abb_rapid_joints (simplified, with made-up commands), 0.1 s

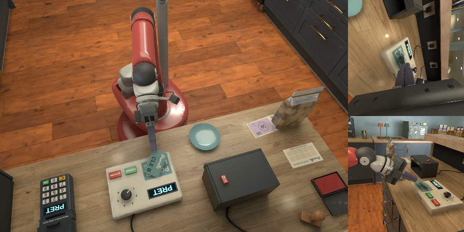R joints 23 -15 -8 104 3 28 84, 474 -251 76, 79 -42 -44, 39 -21 90, 0. Torso joints 121. Camera 769 -399 734, -44 33 -83, 59 80 1
MoveAbsJ [22.7,-15.0,-8.2,103.5,3.3,27.9,84.0], v10, fine, tool0;
g_MoveTo 0.0;
Set_torso [121.0];

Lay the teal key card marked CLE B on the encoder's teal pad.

MoveAbsJ [22.5,-16.2,-8.5,107.8,3.6,24.3,83.3], v200, fine, tool0;
